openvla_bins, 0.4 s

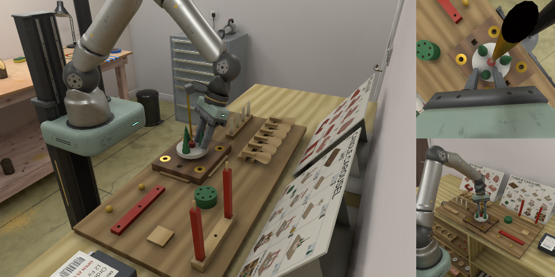R -20 9 904, -31 89 32, -46 -44 77, 32. Base. Camera 1381, -1 -88 -48

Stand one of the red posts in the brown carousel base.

141 90 108 128 116 119 73 128 128 128
